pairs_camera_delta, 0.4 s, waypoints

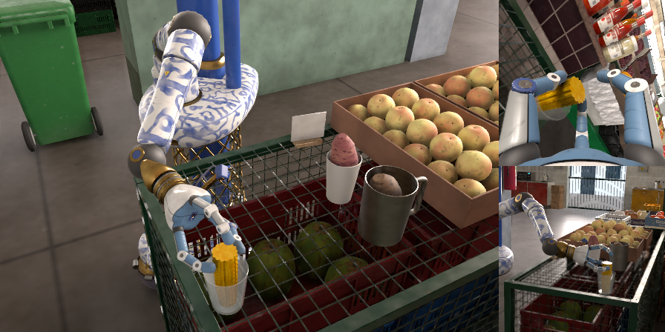R -42 140 719, 64 59 -49, -60 -2 -80, 53, tips 0 -35 146, 30 17 146, -30 18 146. Camera 673, -1 -81 -58

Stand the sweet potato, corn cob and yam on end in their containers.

position x=-18 y=-52 z=-12 rotation rx=+0.1 ry=+0.0 rz=+0.0 grip=+1 thumb thumb_x=+0 thumb_y=+1 thumb_z=+0 index index_x=+0 index_y=+0 index_z=+0 middle middle_x=+0 middle_y=+0 middle_z=+0
